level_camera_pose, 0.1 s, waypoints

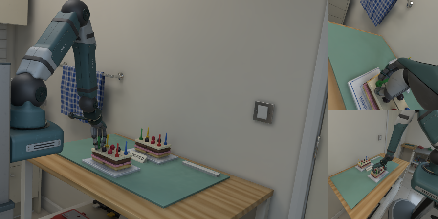R -250 474 1465, 5 100 -1, 32 0 95, 22, tips 14 28 124, 24 65 125, 7 65 125. Base. Camera 572, 2 19 98, 100 -10 0
R437618616505600499532500595022t500500500i500500500m500500500 B500500500

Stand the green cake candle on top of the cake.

R438612616505600498532500595022i500501500
